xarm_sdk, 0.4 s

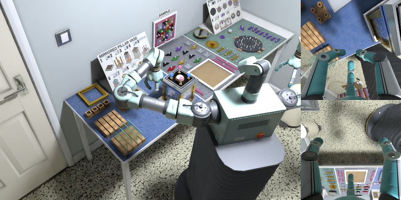R 304 -451 254, 0 0 -100, 0 100 0, 142, tips 0 -82 147, 71 41 147, -71 41 147. L 398 346 217, 1 1 -100, 53 -85 -1, 31, tips 0 24 147, 20 -12 146, -21 -12 147. Base. Camera -705 610 1329, 67 -15 -73, -21 -98 1
right.set_servo_cartesian([303.5, -451.1, 254.5, 180.0, -0.1, 180.0])
right.set_gripper_position(850)
right.move_thumb(0.0, -81.9, 146.7)
right.move_index(70.7, 40.8, 146.7)
right.move_middle(-70.7, 40.8, 146.7)
left.set_servo_cartesian([398.2, 346.4, 217.3, -179.6, -0.6, 32.2])
left.set_gripper_position(188)
left.move_thumb(0.0, 23.7, 146.7)
left.move_index(20.4, -11.7, 146.2)
left.move_middle(-20.6, -12.2, 147.0)
base.move(0.0, 0.0, 0.0)

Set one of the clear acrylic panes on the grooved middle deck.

right.set_servo_cartesian([303.4, -450.7, 254.7, 180.0, -0.1, 180.0])
right.move_thumb(0.0, -81.8, 146.7)
right.move_middle(-70.7, 40.8, 146.8)
left.set_servo_cartesian([324.1, 437.2, 178.5, -179.9, -0.4, 31.5])
left.set_gripper_position(187)
left.move_thumb(0.0, 24.2, 146.6)
left.move_index(20.5, -11.5, 146.2)
left.move_middle(-20.4, -12.2, 147.0)
base.move(0.0, -0.1, 0.0)
